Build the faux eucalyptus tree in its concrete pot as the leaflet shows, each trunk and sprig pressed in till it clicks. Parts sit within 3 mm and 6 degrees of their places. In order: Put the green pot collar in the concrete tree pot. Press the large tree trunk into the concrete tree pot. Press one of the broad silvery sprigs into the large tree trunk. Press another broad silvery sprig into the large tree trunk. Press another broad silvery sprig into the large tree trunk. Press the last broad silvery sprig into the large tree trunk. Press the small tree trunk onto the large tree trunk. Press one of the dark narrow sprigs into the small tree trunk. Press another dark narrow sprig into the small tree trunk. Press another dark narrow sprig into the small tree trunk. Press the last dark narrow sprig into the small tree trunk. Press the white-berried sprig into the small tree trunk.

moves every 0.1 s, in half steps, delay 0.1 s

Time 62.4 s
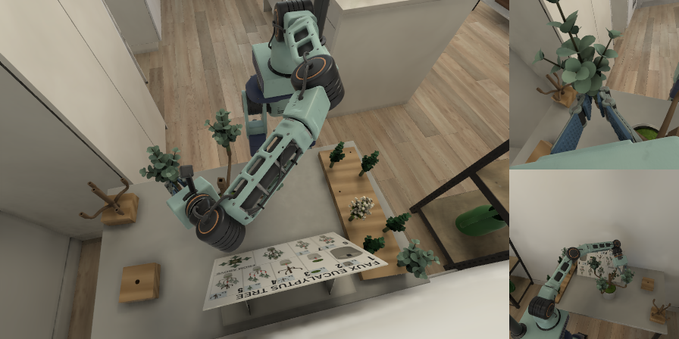C559 R441640326442551563574500568011e530586352

hold
hold
R500508500
R500516500
R500524500
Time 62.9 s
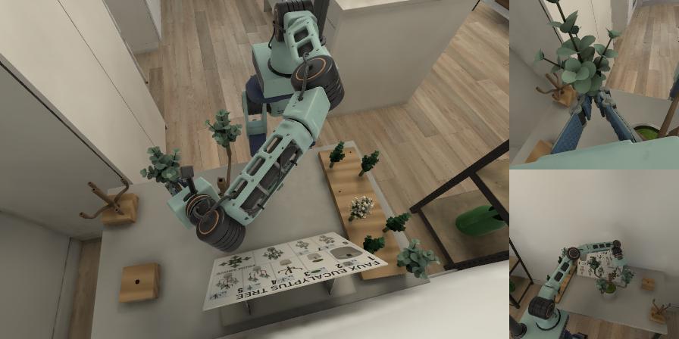C559 R441642326442551563574500568011e530587352

R500526500
R503522500
R501526501
R501526501
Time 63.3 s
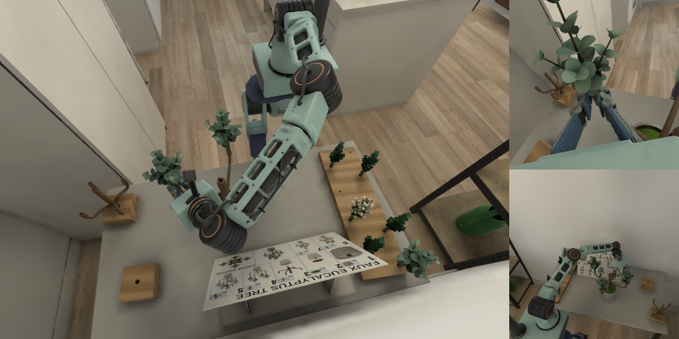C559 R441644326441550564574501568011e530589352

hold
R501518501
R501510501
R501504501
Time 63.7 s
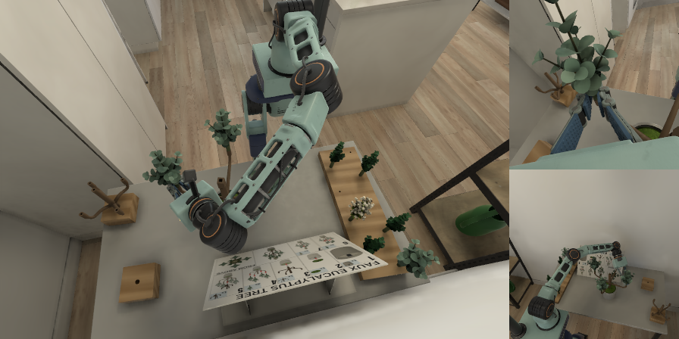C559 R441644326441550563574501568011e530589352

R501498501
R501496501
hold
hold
R501500501499500499520
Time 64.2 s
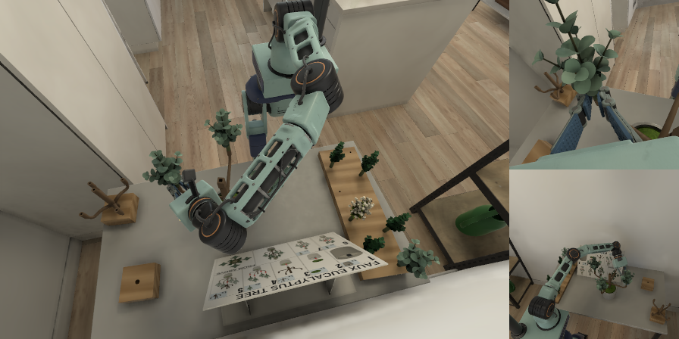C559 R441644326441550563574501568011e530588352

R501502501
R500502500
hold
hold
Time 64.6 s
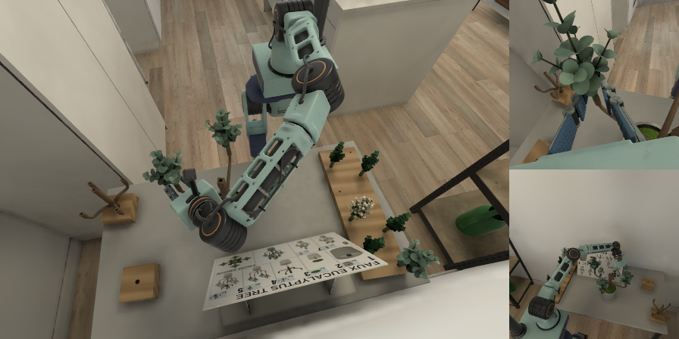C559 R441644326441551563574501568032e530588352

hold
hold
hold
R508494491
R517486483
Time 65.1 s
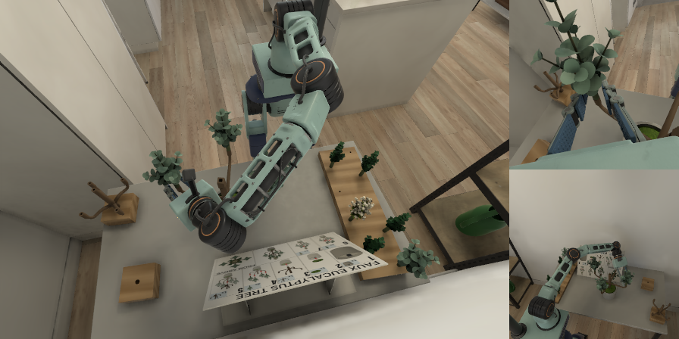C559 R441643325442551563574501568032e530588352

R532478469
R545472457501498499500
R564472448501492499500
R581476444500484500500
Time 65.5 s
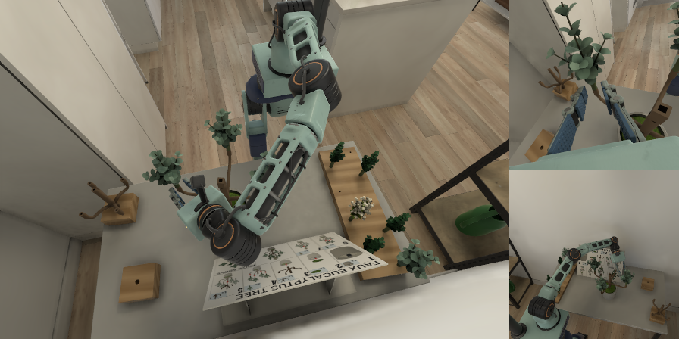C559 R453637315439551560570500571032e530589352

R595486447500480500500
R599494452500476500500
R603500459500474500500
R604502466500474500500e591492524
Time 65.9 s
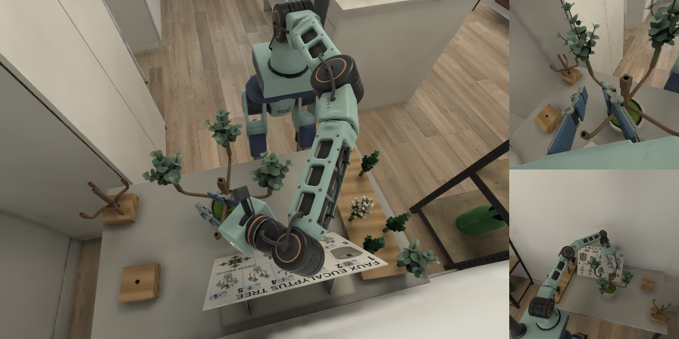C559 R476636305429551548556500583032e546586355

R605506471500472500500
R609508475500472500500
R610506480500472500500
R610508482500472500500
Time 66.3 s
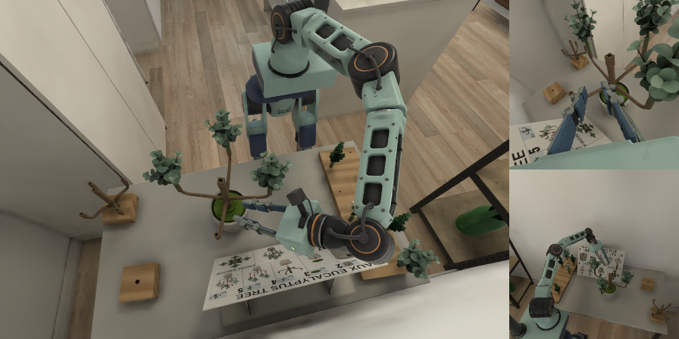C559 R496637300421551534540500592032e565584362

R611508487500472500500
R608508492500474500500
R608508495500474500500
R609508496500474500500
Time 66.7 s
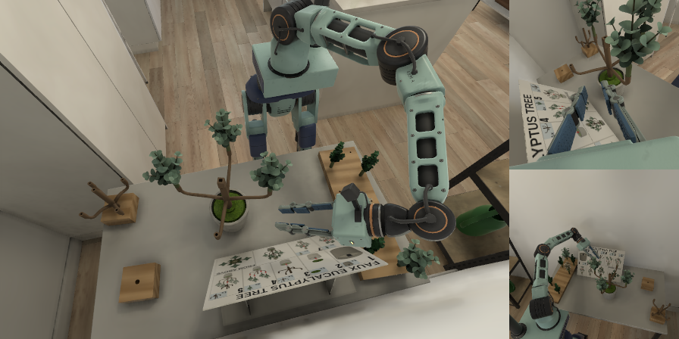C559 R523639298415551514517500599032e581583372

R610508501500474500500
R612508505500474500500
R611508508500474500500
R610508509500474500500
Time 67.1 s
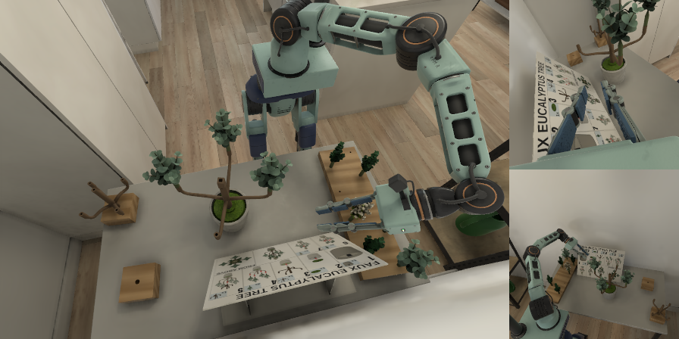C559 R545641299414551499499500600032e592582384

R608508511500476500500e541510546
R608510513500476500500e538512549
R611514516501474499500e535508549
R609514518500474500500
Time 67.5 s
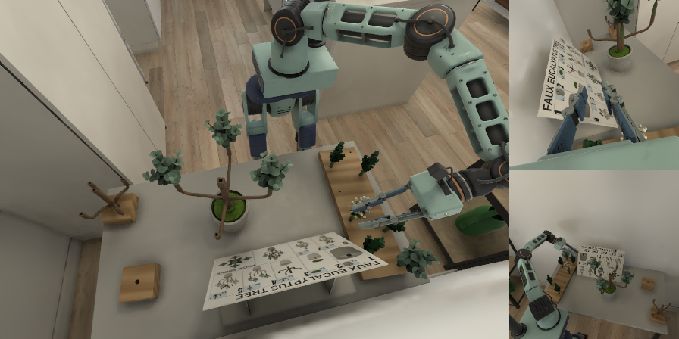C559 R572643303416551481478500597032e601584394

R608516519500474500500
R608522519500474500500
R604524520500474500500
R605528522500472500500
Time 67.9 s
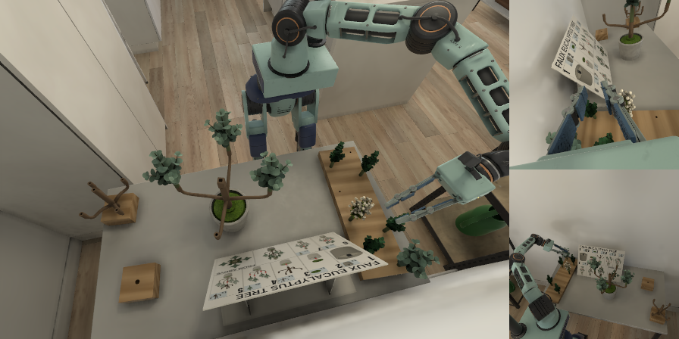C559 R593647306420550466461500592032e607587404

R602536522500470500500
R599544519500468500500
R591556512500466500500
R585568508501466499500
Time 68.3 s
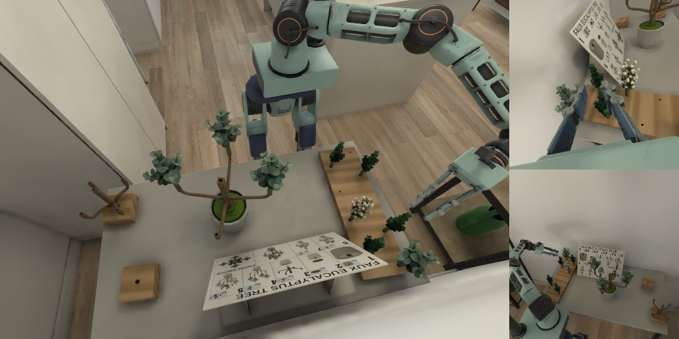C559 R614657311431550448440500580032e611594412

R564578497501468499500
R542584481499470499500
R515586463499474499500
R494586452501480499500
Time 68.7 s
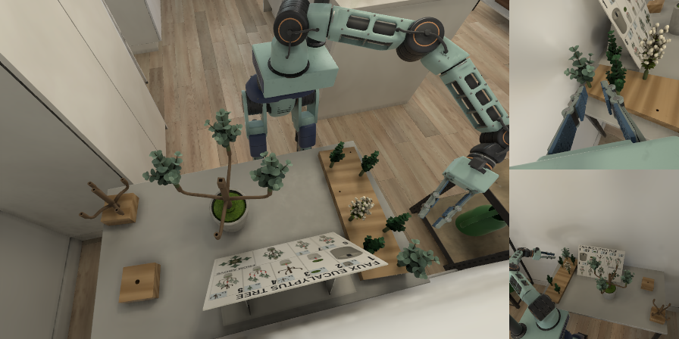C559 R624677306444550434423500564032e612604414

R478574445501486499500
R469556447500492497500
R473536460
R483520475
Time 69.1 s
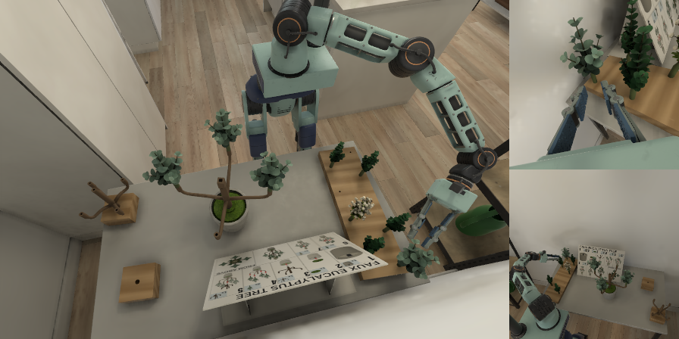C559 R619687297448551431420500561032e608612407

R492508488500498500500
R496502496
hold
hold
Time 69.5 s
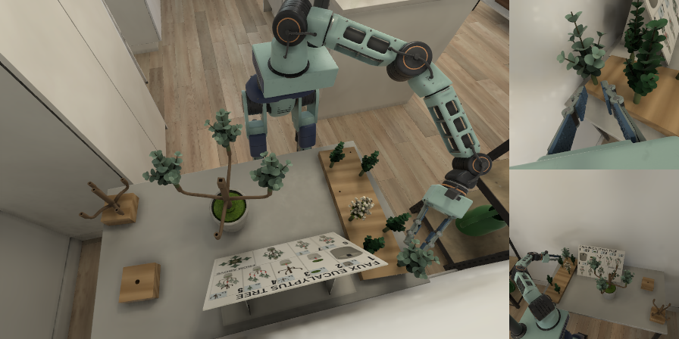C559 R618688295448551431420500560032e608613406

R488508487
R476518470499500501500
R468524461
R468526458
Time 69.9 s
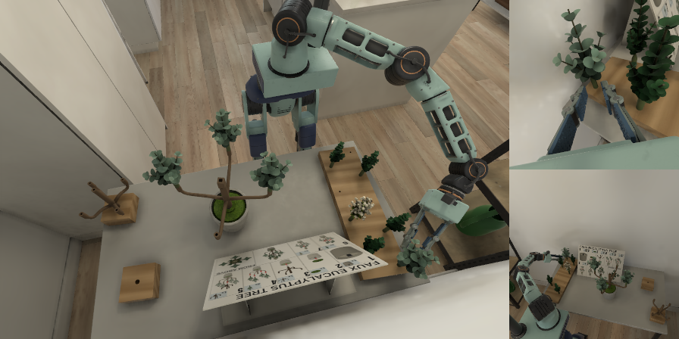C559 R614692290448550431420500560032e605616402

R472524463
R476522470
R486516481
R492508488
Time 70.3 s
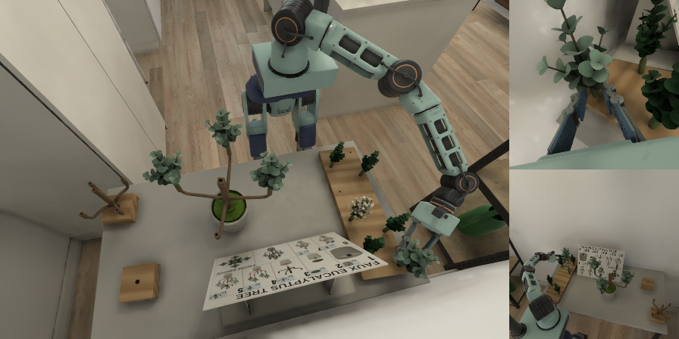C559 R609696283448550431420500560032e601621396

hold
hold
R501500499
R500500500500500500469
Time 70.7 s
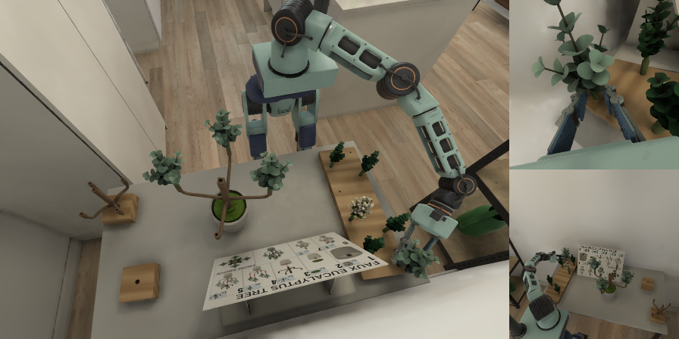C559 R609696283448550431420500560032e600621395

hold
hold
hold
hold
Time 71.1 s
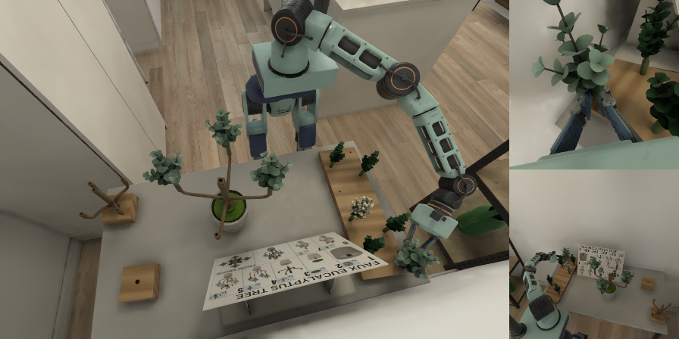C559 R608696283448550431420500560012e600621395

hold
hold
hold
R500488500
R500472500
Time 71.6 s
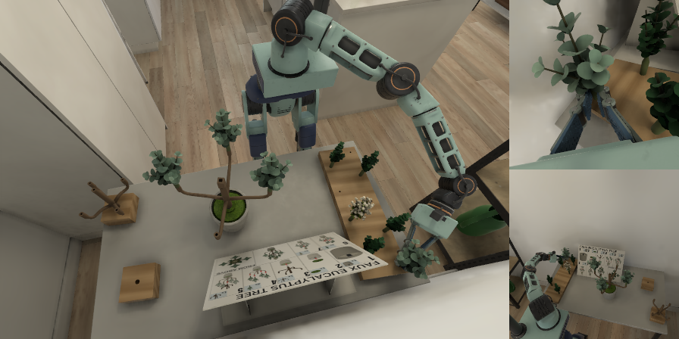C559 R608696283448550431420500560012e601620396

R500448500
R497430500500502500500
R490408504500508500500
R480396507500512500500
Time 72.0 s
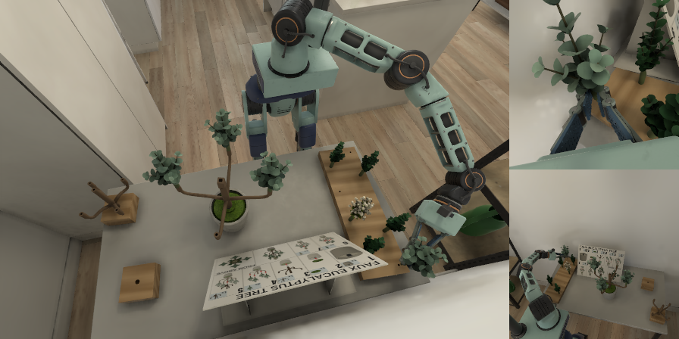C559 R608684283448550431420500561012e605608400

R467392511500516500500
R451398511499522501500
R438410512500526503500e496448501
R427418511501526501500e495454497
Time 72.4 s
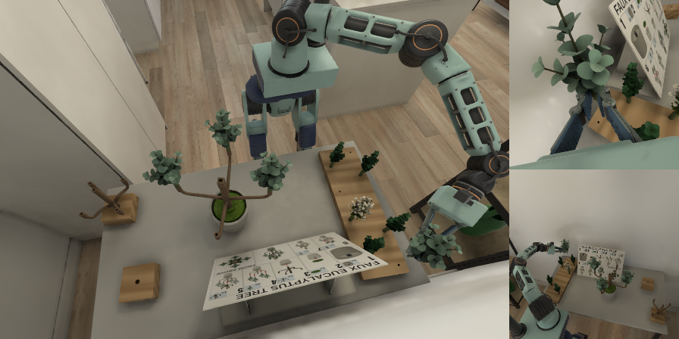C559 R599661285439550438429501570012e606592402

R416428513500526500500e493454495
R406438514499528501500e488456489
R402450510500528503500e484466485
R396460510501526501500
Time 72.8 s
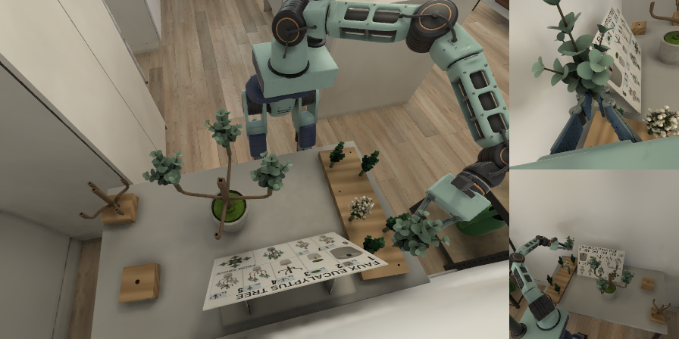C559 R577645288427550454447500585012e604582400

R393466509500524500500
R390470509500524500500
R391476506500522500500
R389482505501520501500
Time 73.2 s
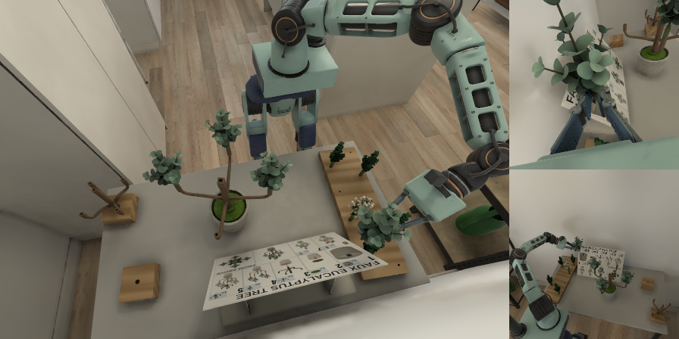C559 R553639290420551467462500593012e600576396

R389484505500520500500
R388488506500520500500
R391492506500518500500
R389492505500518500500
